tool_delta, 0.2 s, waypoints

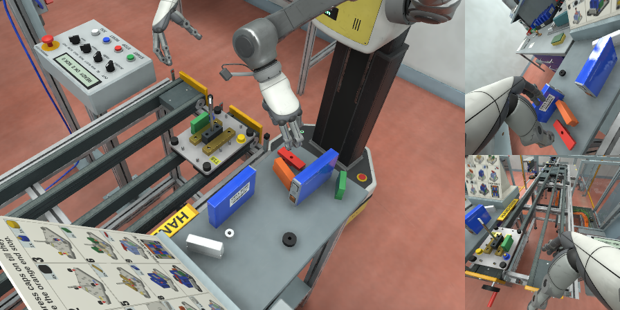R -145 642 926, 49 85 -19, -74 29 -60, 104, tips 9 -10 133, 25 112 135, 7 113 135, -11 113 131. L 123 663 610, 20 97 10, -45 0 90, 65, tips 12 -11 134, 26 -93 136, 6 -93 135, -11 -43 71. Base. Camera 815, 0 78 63, 100 0 0

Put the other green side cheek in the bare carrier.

R500500500500500500500 L483475505496496485482t502490500i500510500m500511500r500500500 B500500500
